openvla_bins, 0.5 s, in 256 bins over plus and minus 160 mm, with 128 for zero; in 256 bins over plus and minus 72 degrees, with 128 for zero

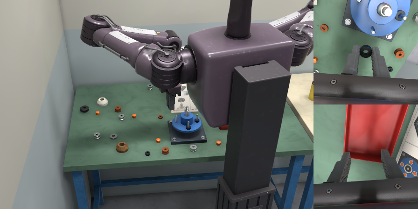R 375 -14 1669, 2 83 56, -34 -52 78, 51. L 57 3 1599, 2 83 56, 33 53 -79, 20. Base. Camera 1047, -2 -83 -56

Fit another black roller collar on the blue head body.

129 128 128 128 128 128 118 147 133 126 128 133 132 33 128 128 128
